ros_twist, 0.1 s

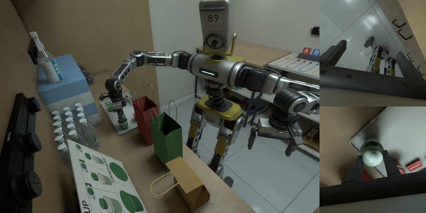R 525 -289 993, 0 0 -100, -57 -82 0, 42. L 291 396 1072, 0 0 -100, 50 -87 0, 110. Base. Camera 818 458 1574, -50 -64 -57, -74 66 -9

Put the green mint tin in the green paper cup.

right_twist: {linear: {x: 0.001, y: 0.005, z: -0.001}, angular: {x: 0.00, y: 0.00, z: 0.00}}
right_gripper: {position: 0.038}
left_twist: {linear: {x: 0.000, y: 0.000, z: 0.000}, angular: {x: 0.00, y: 0.00, z: 0.00}}
left_gripper: {position: 0.110}
cmd_vel: {linear: {x: 0.000, y: 0.000}, angular: {z: 0.00}}
